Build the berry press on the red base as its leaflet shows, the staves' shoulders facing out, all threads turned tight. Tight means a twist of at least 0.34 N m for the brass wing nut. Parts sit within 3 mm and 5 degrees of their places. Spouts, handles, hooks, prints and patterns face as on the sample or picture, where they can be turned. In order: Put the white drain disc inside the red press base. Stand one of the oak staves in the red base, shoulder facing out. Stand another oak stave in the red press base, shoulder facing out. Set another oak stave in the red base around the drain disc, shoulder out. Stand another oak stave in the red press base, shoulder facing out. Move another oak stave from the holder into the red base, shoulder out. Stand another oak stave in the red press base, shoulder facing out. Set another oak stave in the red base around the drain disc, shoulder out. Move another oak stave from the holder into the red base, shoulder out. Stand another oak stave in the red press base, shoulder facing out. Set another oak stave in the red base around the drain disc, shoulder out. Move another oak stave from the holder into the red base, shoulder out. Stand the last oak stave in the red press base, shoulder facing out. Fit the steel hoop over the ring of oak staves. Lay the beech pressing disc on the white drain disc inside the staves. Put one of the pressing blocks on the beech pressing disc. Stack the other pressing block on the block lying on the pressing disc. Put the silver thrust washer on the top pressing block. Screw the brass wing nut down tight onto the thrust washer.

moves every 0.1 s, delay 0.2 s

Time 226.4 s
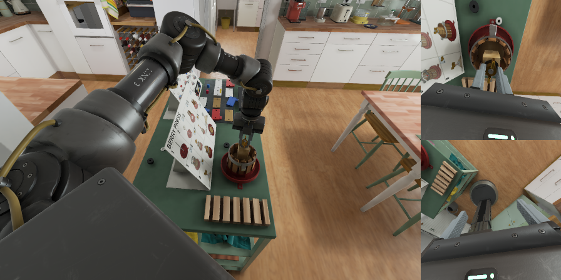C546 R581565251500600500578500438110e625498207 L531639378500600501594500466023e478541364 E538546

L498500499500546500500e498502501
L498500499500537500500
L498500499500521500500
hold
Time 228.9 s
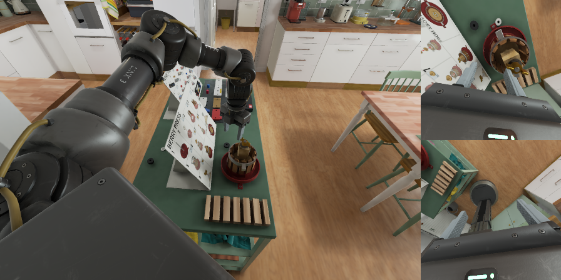C546 R581565251500600500578500438110e625498207 L520636388501600500572499431060e467541368 E538546

L518500491500485500500
L515500483501484500500
L510500477501485500500
L502500475500485500500
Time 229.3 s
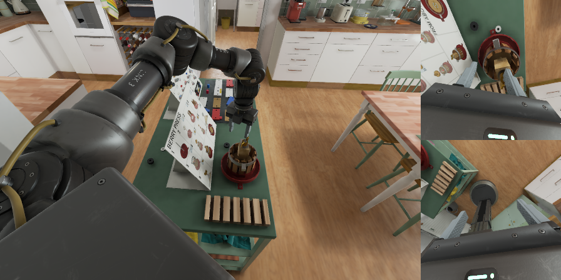C546 R581565251500600500578500438110e625498207 L527636388500600500586499449060e474543366 E538546

L494500474500485500500
L486500477499485500500
L481500482499485500500
L478500491500485500500
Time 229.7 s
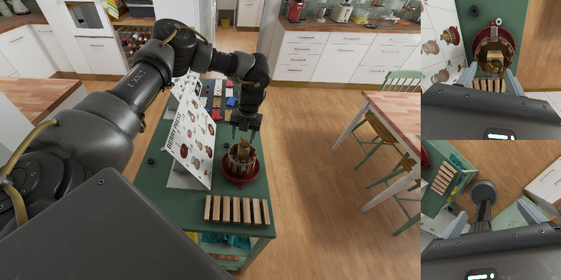C546 R581565251500600500578500438110e625498207 L529636379500600501594500467060e472544367 E538546

L477500498500485500500
L480501506499485500500
L486501512499485500500
L494500516500485500500e497497500
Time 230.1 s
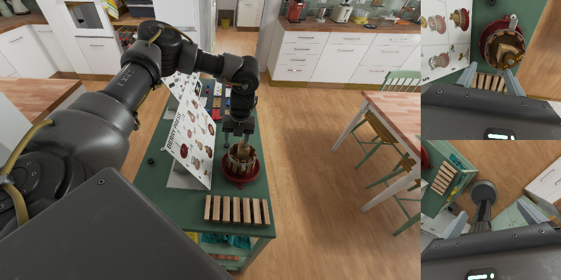C546 R581565251500600500578500438110e625498207 L520636373500600501600500491060e463545369 E538546

L502500517500485500500e507492498
L511500514500485500500
L518500510500484500500
L522500502500485500500
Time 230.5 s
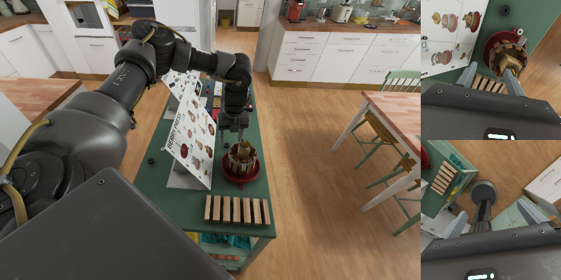C546 R581565251500600500578500438110e626498207 L517637378501600500599499511060e461544369 E538546

L524500495501485500500
L521500487501485500500
L518499481500485500500e515498496
L511499476500485500500e509494497
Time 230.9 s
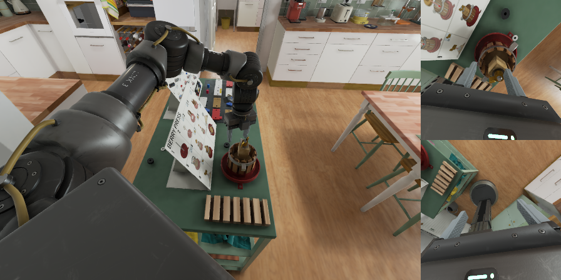C546 R581565251500600500578500438110e625498207 L525637380500600500593500536060e470545368 E538546

L503500474500485500500e502495499
L494500476500485500500
L488500480499485500500
L483500487499485500500
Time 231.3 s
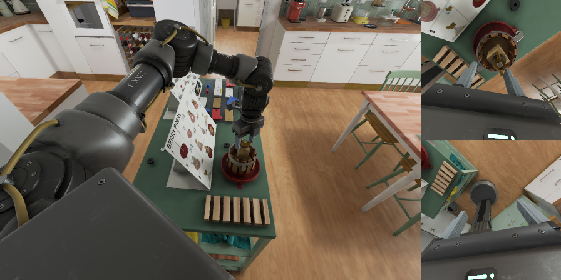C546 R581565251500600500578500438110e625498207 L530637371500600501583500556060e473544366 E538546

L480501495500485500500e484496503
L482500504500485500500e486493502
L486500510500485500500e487495502
L494500516500485500500
